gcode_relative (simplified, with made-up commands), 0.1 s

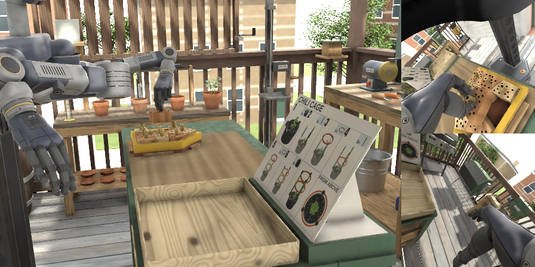R 323 -572 249, 3 -3 -100, 78 -63 5, 96, tips 15 -12 123, 21 106 124, 4 106 125, -13 107 122, -28 104 102. L 394 463 178, -1 -5 -100, 14 99 -5, 8, tips 15 -35 124, 23 -59 125, 6 -58 125, -10 -43 56, -22 -42 51. Base. Camera 657 -1353 559, -5 96 -27, 100 4 -3

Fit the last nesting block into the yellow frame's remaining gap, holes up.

T2 G91 G1 X-5.6 Y5.4 Z-6.8 A-0.1 B0.0 C-1.3 S0.0
